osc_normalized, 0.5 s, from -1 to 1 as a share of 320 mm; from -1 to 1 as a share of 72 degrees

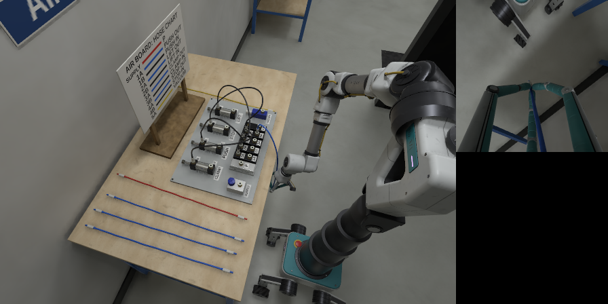R 299 -246 574, 20 0 -98, 95 27 19, 6, tips 0 -10 199, 6 4 199, -9 5 200. Base. Camera 330 417 1841, 18 -53 -83, -95 -31 -1

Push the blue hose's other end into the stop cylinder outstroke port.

[0.000, 0.000, 0.000, 0.000, 0.000, 0.000, 0.70, 0.000, -0.017, 0.000, 0.019, 0.010, 0.000, -0.018, 0.009, 0.001, 0.000, 0.000, 0.000]
